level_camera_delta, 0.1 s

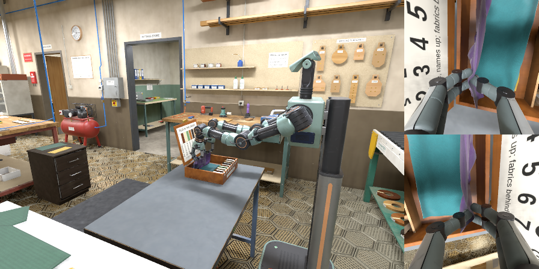R 31 543 1624, -22 97 5, -88 -22 42, 0, tips 0 -7 143, 12 6 145, -12 6 145. L -40 543 1482, -13 96 26, 88 24 -42, 0, tips 0 5 144, 12 -6 146, -12 -6 146. Base. Camera 1458, 0 24 97, 100 0 0

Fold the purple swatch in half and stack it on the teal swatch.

R500500500t500506497i500493497m500494498 L500500500t500491496i500508496m500508497 B500500500
